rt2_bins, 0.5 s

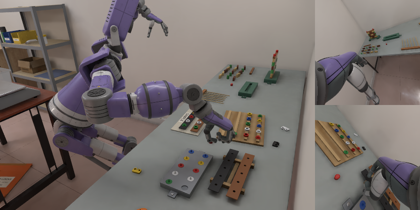R 479 -531 52, -2 -7 -100, 97 -24 0, 5, tips 18 32 106, 18 62 108, 7 43 74, -10 40 66. L 391 349 309, 0 0 -100, -100 0 0, 96, tips 15 12 123, 21 -106 124, 4 -106 125, -13 -107 122. Camera 202 -1178 541, 9 90 -43, 99 -13 -6

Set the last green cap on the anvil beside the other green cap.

0 185 177 126 137 125 128 241 128 128 128 128 128 128 128 128 128 128 128 128 128 128 128 128 128 128 0 128 128 128 128 128 128 128 128 128 128 128 128
